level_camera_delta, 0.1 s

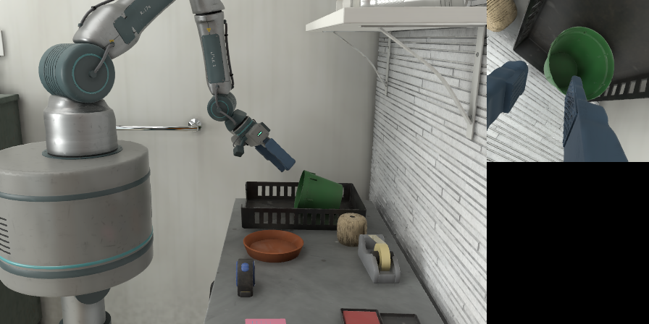R 116 359 1385, 71 71 0, -28 28 92, 45. Camera 518, 0 24 97, 100 0 0

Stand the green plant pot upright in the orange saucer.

R516521493489504487500
